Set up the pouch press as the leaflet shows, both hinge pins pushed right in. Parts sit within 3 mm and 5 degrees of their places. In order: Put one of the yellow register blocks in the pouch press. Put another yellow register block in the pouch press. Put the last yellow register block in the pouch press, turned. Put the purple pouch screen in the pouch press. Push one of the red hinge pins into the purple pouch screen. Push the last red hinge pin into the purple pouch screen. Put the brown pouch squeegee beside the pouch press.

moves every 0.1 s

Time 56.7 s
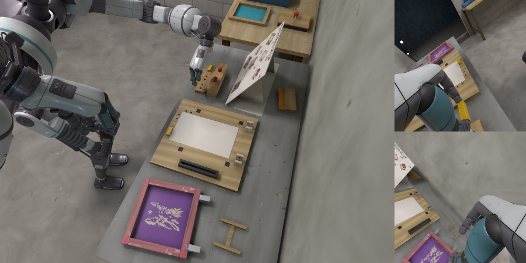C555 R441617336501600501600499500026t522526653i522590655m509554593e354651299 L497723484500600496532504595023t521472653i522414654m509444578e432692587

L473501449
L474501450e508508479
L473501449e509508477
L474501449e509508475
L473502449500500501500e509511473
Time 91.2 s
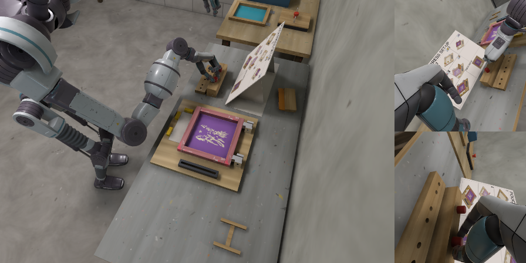C555 R522728496551569450571498570006t521539653i524576654m509554591e425727411 L518687579517599501443509582021t522470653i522413655m509445593e390646635

Rt502519493i503482493m500500496
Rt502520494i503481494m500500496
Rt502519494m500500496
Rm500500496
R500498500i503481493m500500496
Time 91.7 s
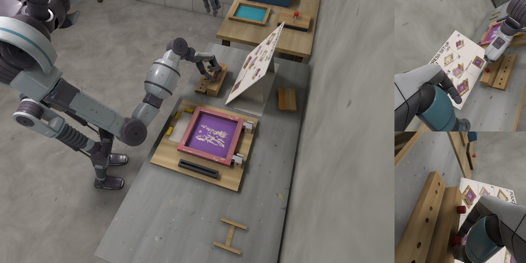C555 R522728496551569450571498570004t521540652i524575655m509554584e425727411 L518687579517599501443509582021t522470653i522413655m509445593e390646635

R500489500
R500478500m500500496
R500472500
R500471500 L500500500
R500469499m500502498e515487504
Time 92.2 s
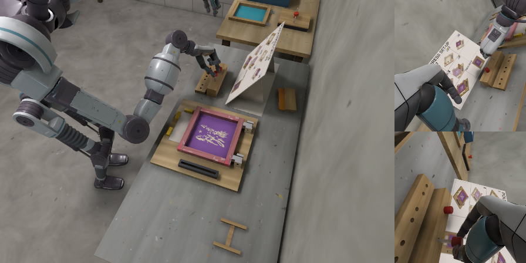C555 R522717496552570450571498570004t521540652i524575654m509554580e428724412 L518687579517599501443509582021t522470653i522413655m509445593e390646635

R501467497500501501500
R502471484504504503500
R504480470509507504500
R505490457513509505500e497500473
R506499452515510506500e502491454
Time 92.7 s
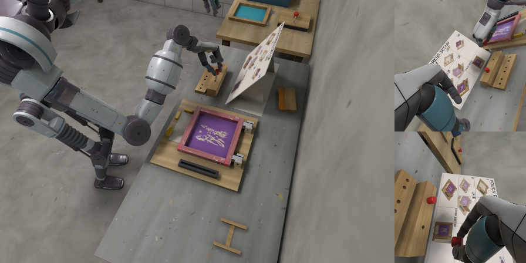C555 R523707484543579455577494563005t521540652i524575654m509556579e431721408 L518687579517599501443509582021t522470653i522413655m509445593e390646635

R506502450515511506500e502488448
R507504450515511506500e493497458
R506503452515511506500e485506471
R505504452515511506500e482510476
R505504451515511506500
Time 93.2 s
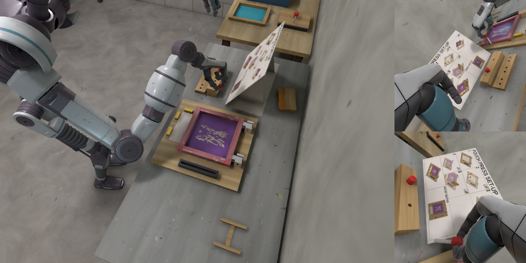C555 R525709460527592472589487544005t521540652i524575654m509556579e427721389 L518687579517599501443509582021t522470653i522413655m509445593e390646635

R506504450515511506500
R506504450515511506500
R506504451515511506500
R505505451514511506500
R505504451514511505500
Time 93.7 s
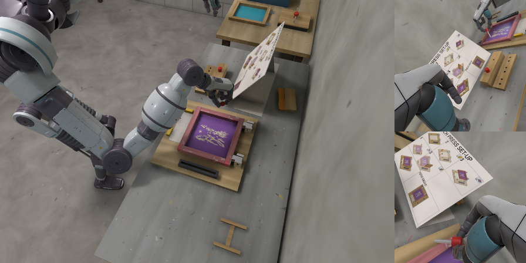C555 R527711436513599494596488524005t521540652i524575654m509556579e418725379 L518687579517599501443509582021t522470653i522413655m509445593e390646635

R505505450515511505500
R506505450515511505500
R505505450515511506500
R505505451514510506500
R505506450514510506500
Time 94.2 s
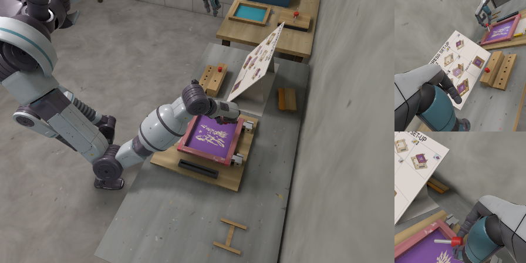C555 R529714412505598519600494503005t521540652i524575654m509556579e411727373 L518687579517599501443509582021t522470653i522413655m509445593e390646635

R505506450515511505500
R505506450515511505500
R504506450515511505500
R504506450515511506500
R504506450515511506500
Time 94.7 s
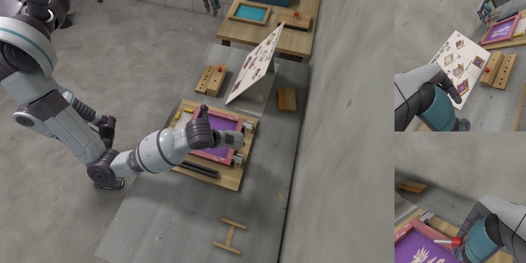C555 R531716388501590544599506484005t521540652i524575654m509556579e407728368 L518687579517599501443509582021t522470653i522413655m509445593e390646635

R505506450514511506500
R504507450514511505500
R504507451514511505500
R503507451515510505500
R504510453514510506500
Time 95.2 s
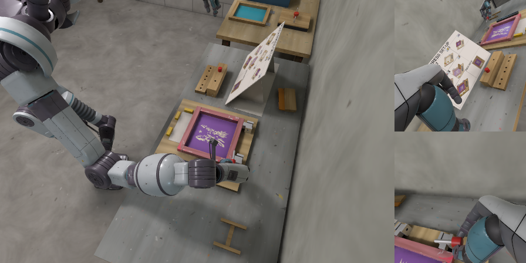C555 R533719364503575566593522471005t521540652i524575654m509556579e408725364 L518687579517599501443509582021t522470653i522413655m509445593e390646635

R504515458513510505500
R504523474509507503500
R503530491504504502500
R502531503t504519494
R502527506
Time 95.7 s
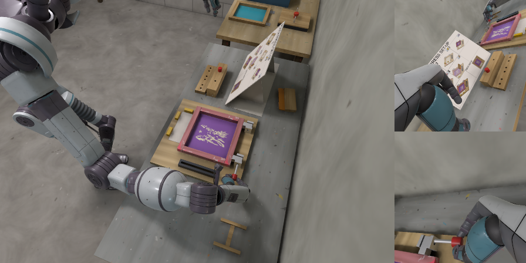C555 R535732356506567574589530466005t522540652i524575654m509556579e407725364 L518687579517599501443509582021t522470653i522413655m509445593e390646635

R502517504
R501510502
hold
hold
hold
R498501502501501500500
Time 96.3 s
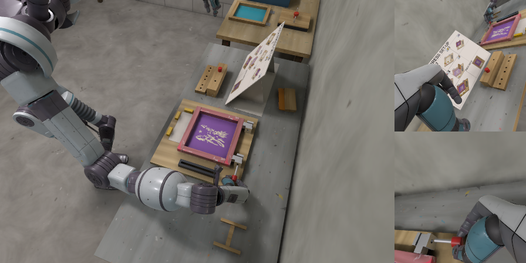C555 R535735357506568573589529465005t522540652i524575654m509556579e406726365 L518687579517599501443509582021t522470653i522413655m509445593e390646635

R497502504501502501500
R499502505
R501500506
R502500506
R502500507
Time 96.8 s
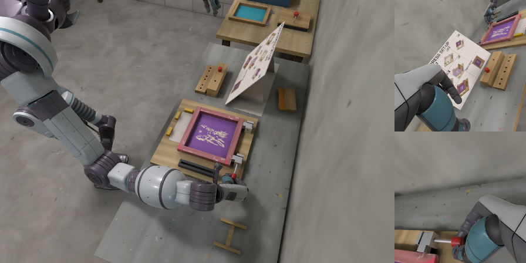C555 R535736359507567574588531464005t522540652i524575654m509556579e405728366 L518687579517599501443509582021t522470653i522413655m509445593e390646635

R503499506
R503500507
R503500507
R503500508501500500500
R503500509
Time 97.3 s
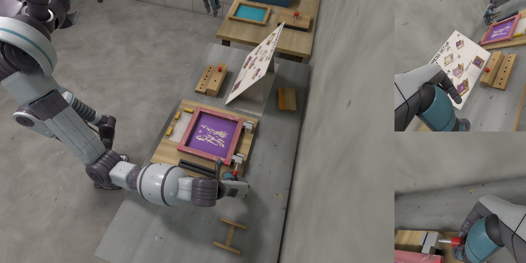C555 R537736363507567574588531464005t522540652i524575654m509556579e406728368 L518687579517599501443509582021t522470653i522413655m509445593e390646635

R503500511
R504500511
R504499511
R504499510
R503500509
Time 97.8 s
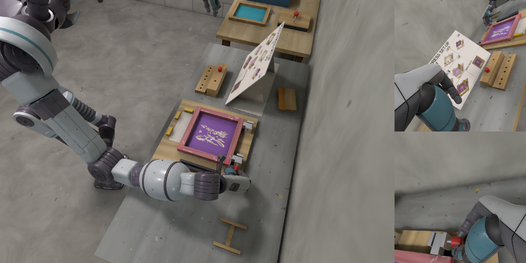C555 R539736368507567574588531464005t522540652i524575654m509556579e407729371 L518687579517599501443509582021t522470653i522413655m509445593e390646635

R503500508
R502500508
R502500506
hold
hold
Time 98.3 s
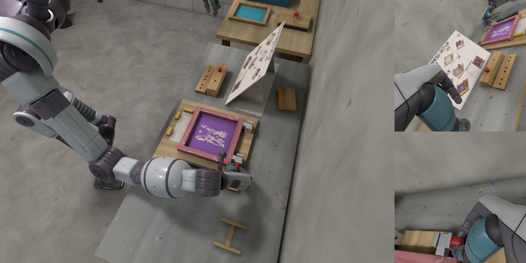C555 R540736371507567574588531464005t522540652i524575654m509556579e408729372 L518687579517599501443509582021t522470653i522413655m509445593e390646635

R500500502
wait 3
Rt501510497i501490497 Lt499498500i500502500
Rt501500500i500499500 Lt500496500i500503500m500500499
Rt500499500i500501500 Lt500499500i500501500m499500500
Lt500499500i500501500
Rt500499500 Lt500501500m500500501
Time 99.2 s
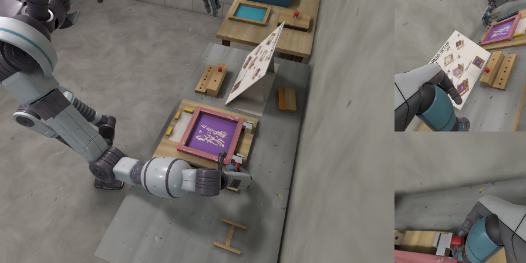C555 R540736371507567574588531464008t521539652i523578655m509556579e408729372 L518687579517599501443509582017t521468653i523415655m508445593e390646635

Rt501498500i500500499
Rt501496500i500502499
hold
R499496495t501496500 L500502495502500499500
R498487485t500496501 L500505487504499496500
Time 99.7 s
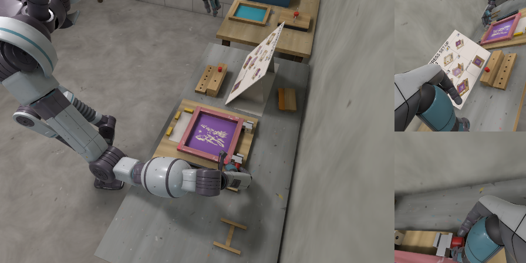C555 R540735370507567574588531464012t522536652i523580654m509556579e408729372 L518688578518598503443508582018t521469653i523415655m509445593e390647635

R497478477498499500500i500500501m500500501 L499509475507498492500
R494474475495497499500t500499501i500501501m500499506 L499513465510497489500
R492473480490495498500m500500507 L499516457512497487500
R491476489486493498500t500501500i500501500m500500507e500490484 L500517455513496486500
R490479497484491498500m499501505e499492486 L500518454513496486500
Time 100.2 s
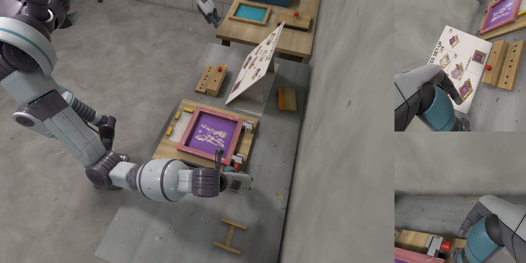C555 R536723361503577564591523467014t522534653i523581655m509556587e409723363 L519694560536591522440504580018t521469653i523415655m509445593e392648634

R490483502483490498500t499500500 L500518454513496485500
R490485503483490497500m500500503 L500519454514497485500e524515487
R490485504483490497500 L500518454514497485500e528520483
R489486503484490497500m500500502 L500518454514496485500
R490487504484490498500m500500502 L500519454513496485500
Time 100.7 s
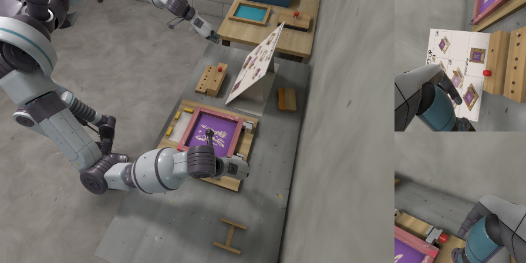C555 R530716361499592538597510478014t521534653i523581655m509556591e407720356 L520703538554572544435501576018t521469653i523415655m509445593e404658627

R490486505483490498500m500499502 L501519455513496485500
R490485505483490497500 L501519455514496485500
R489486505484490497500m500499501 L501519455514496485500e537535461
R489488504484490497500 L501519455514496485500e536534457
R489487504484491497500 L503521458514496486500e532534456
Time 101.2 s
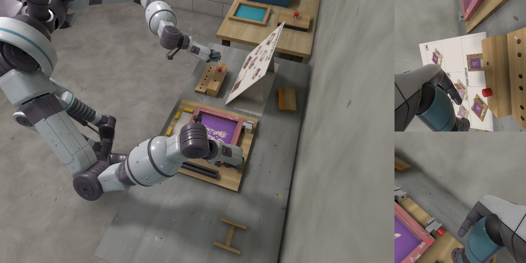C555 R525710362500600509600501494014t521534653i523581655m509554593e404717349 L521710517565545561431502572018t521469653i523415655m509445593e421675610

R489487504483491498500 L505526462513496487500e526535456
R489487505483490498500 L506530474510497490500e517528466
R489487505484490497500 L508532492
R488488505484490497500 L507525504
R488487505484490497500 L504513505501500499500
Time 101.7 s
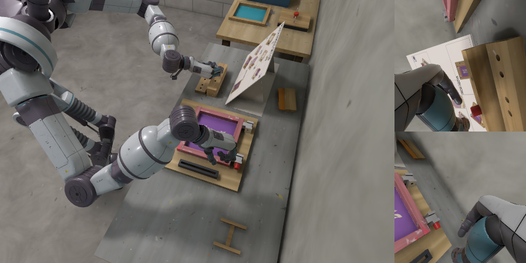C555 R520703363506598479599496511014t521534653i523581655m509554593e400712342 L524723510567531568429501570018t521469653i523415655m509445593e428687596

R488488505483490498500 L501504501
R488489504483491498500
R488490504484491498500
R489489504484491497500
R490491503486492498500
